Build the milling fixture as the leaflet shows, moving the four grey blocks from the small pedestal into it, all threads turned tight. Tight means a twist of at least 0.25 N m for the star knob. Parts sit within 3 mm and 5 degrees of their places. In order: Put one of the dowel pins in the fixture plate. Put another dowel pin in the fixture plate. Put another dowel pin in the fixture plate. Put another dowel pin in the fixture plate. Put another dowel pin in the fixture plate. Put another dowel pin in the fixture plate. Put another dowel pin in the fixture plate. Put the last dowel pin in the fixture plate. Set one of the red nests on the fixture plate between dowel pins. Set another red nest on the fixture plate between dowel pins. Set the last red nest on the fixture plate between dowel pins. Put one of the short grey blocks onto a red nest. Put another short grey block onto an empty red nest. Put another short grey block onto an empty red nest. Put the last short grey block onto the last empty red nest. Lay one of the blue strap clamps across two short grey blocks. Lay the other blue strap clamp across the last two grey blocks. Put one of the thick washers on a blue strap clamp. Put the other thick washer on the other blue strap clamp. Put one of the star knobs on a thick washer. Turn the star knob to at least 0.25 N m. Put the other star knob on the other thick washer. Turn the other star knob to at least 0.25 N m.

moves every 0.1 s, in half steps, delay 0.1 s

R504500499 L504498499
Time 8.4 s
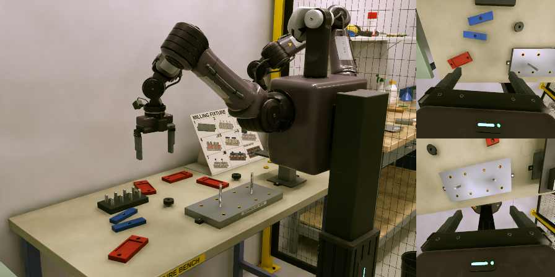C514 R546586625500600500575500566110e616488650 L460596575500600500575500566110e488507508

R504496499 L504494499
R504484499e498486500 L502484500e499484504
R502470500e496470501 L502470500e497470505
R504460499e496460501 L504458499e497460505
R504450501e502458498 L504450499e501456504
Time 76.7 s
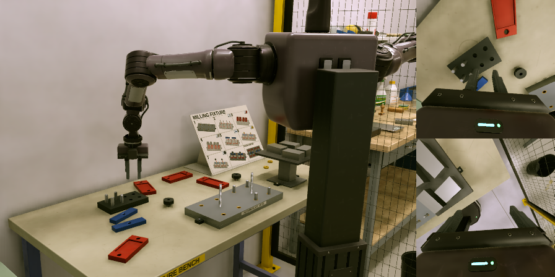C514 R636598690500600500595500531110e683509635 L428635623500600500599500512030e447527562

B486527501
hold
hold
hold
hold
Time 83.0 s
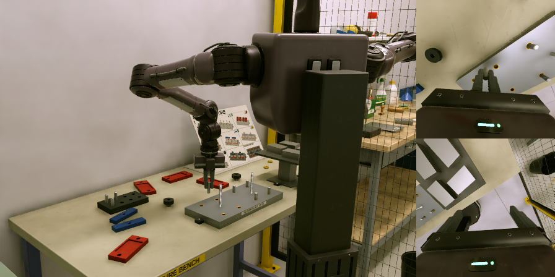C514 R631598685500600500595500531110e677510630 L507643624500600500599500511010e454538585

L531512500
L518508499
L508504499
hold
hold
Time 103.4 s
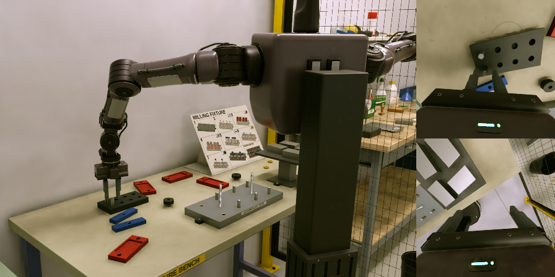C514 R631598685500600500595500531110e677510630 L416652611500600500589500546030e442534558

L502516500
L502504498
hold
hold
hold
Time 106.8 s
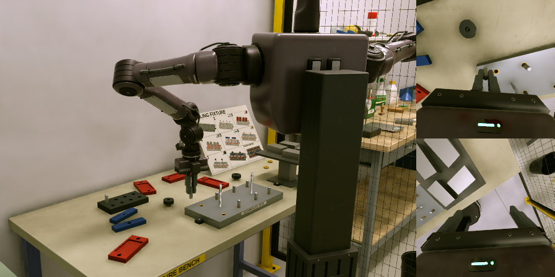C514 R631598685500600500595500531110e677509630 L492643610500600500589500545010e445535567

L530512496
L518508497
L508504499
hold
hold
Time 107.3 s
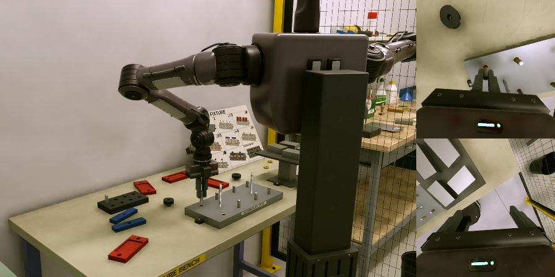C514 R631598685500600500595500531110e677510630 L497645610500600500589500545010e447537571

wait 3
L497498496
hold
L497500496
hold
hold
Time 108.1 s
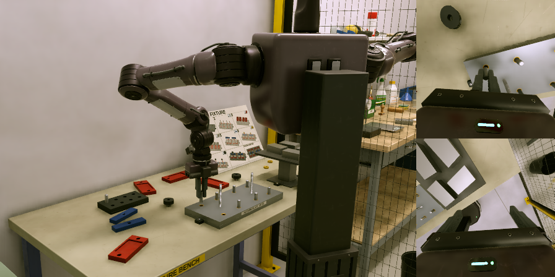C514 R631598685500600500595500531110e677510630 L497645609500600500589500545010e446537570

hold
L500502498
L502508498
L502510498
L500510498502500500500
L500508498
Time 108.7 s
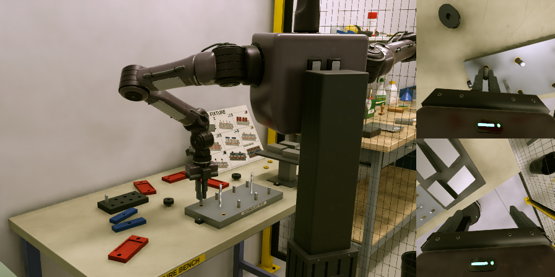C514 R631598685500600500595500531110e677510630 L497647609500600500589500545010e447538570

L502508498
L502508498
L500510498
L500510498
L500508498
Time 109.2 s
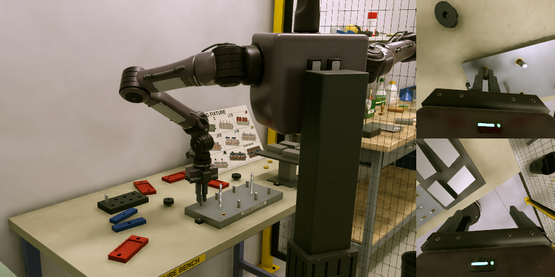C514 R631598685500600500595500531110e677510630 L497650609500600501589500545010e447539571

L500508498
L500508498
L500508498
L498506498
hold
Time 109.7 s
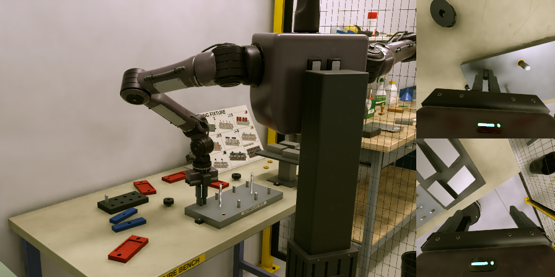C514 R631598685500600500595500531110e677509630 L497652609500600501589500545010e448540571

hold
hold
L500500498
hold
hold
hold
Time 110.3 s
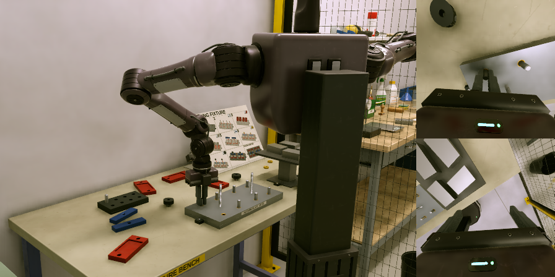C514 R631598685500600500595500531110e677510630 L497652609500600501589500545010e448540571

L500498498
hold
hold
hold
L500500498500500500520
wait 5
L500498498
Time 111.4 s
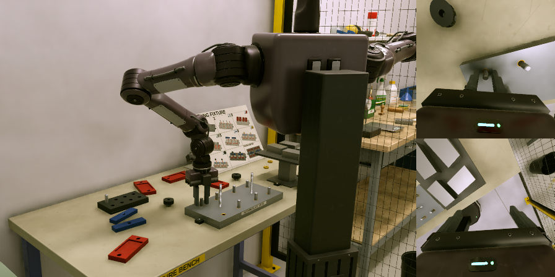C514 R631598685500600500595500531110e677510630 L497652610500600501589500545030e448540571

L499486496
L497468496
L498448498
L494434499
L460446501
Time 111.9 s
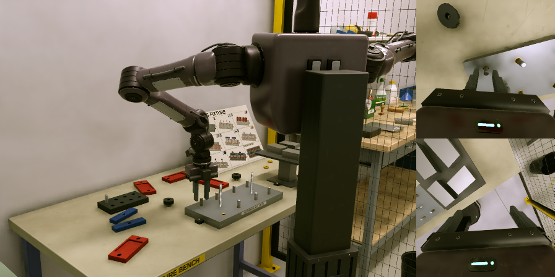C514 R631598685500600500595500531110e677510630 L496642610500600501589499545030e445536568

L420474505
L394492508e485474454
L387498507
L388498509
L392498508500500502500
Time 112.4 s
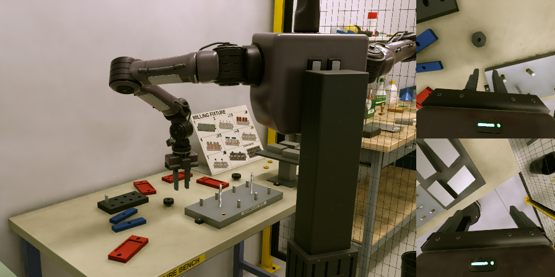C514 R631598685500600500595500531110e677509630 L470638612500600501589499545030e441530555

L392498508
L392498508
L392498508e499490506
L390498508e501494514
L390498510e502504520
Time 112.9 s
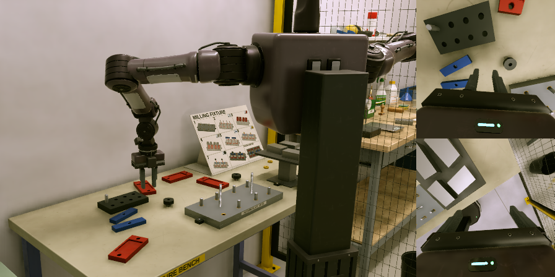C514 R631598685500600500595500531110e677510630 L442638614500600501589500545030e441528552

L393500506e503506528
L402502508e505508538
L416508506e506510546
L436516504e508516545
L452518503
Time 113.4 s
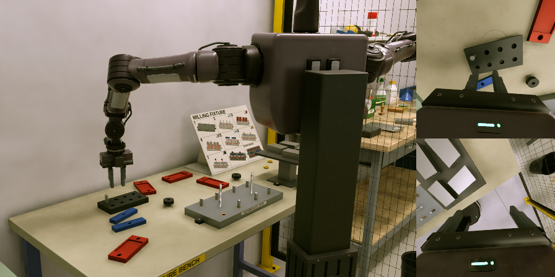C514 R631598685500600500595500531110e677510630 L414640617500600501589500545030e442530560

L465514500498500502500
L480508500
L492504499500500500500
hold
hold
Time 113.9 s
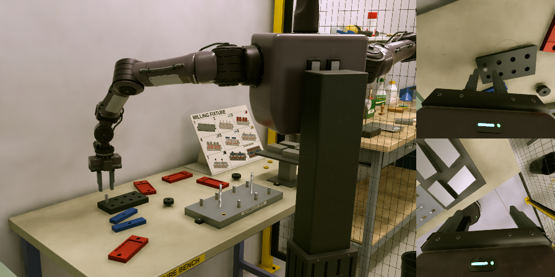C514 R631598685500600500595500531110e677510630 L408643618500600500589500545030e444532565

hold
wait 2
L504498497
hold
hold
L502508498
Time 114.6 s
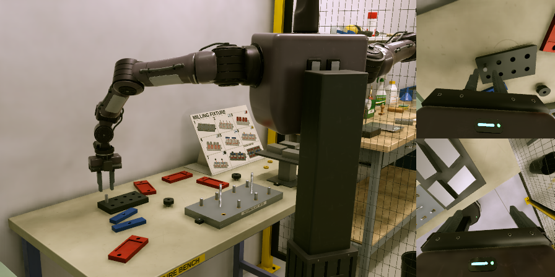C514 R631598685500600500595500531110e677510630 L409643618500600500589500545030e444532565

L502522498
L504538497
L504544499
L502534498
L502516498
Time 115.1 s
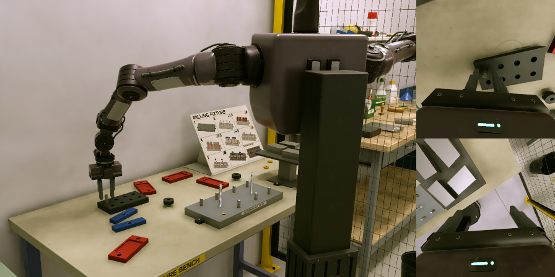C514 R631598685500600500595500531110e677510630 L409652618500600500589500545030e446538569

hold
hold
L502498498
hold
L502498498500500500470
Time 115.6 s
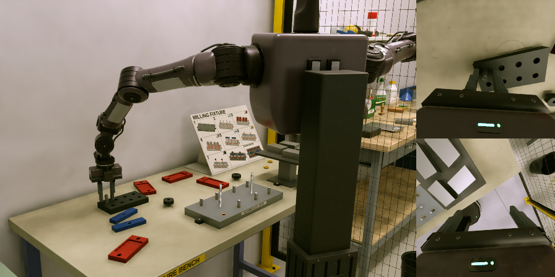C514 R631598685500600500595500531110e677510630 L409653618500600500589500545030e446539569

hold
hold
hold
hold
hold
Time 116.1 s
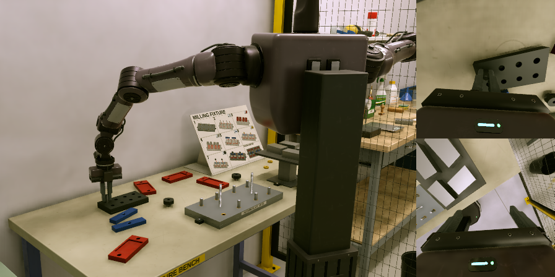C514 R631598685500600500595500531110e677510630 L409653618500600500589500545010e446538569

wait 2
L504480497
L504458497
L502436498
L502418498
L502402498
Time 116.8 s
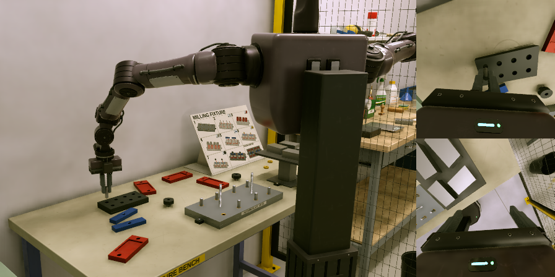C514 R631598685500600500595500531110e677510630 L409638618500600500589500545010e443531563

L504392497e489450476
L508390499
L518398499
L553428498
L589460500
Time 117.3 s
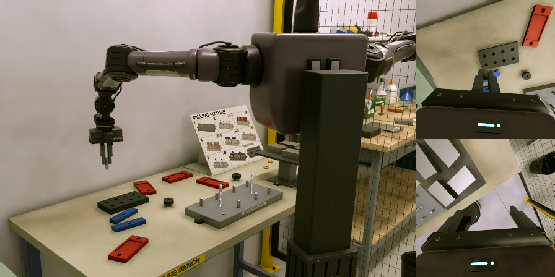C514 R631598685500600500595500531110e677509630 L414614618500600500589500545010e440521552

L608484498
L614496499
L614504501e500498500
L612508502e500496512
L612506502
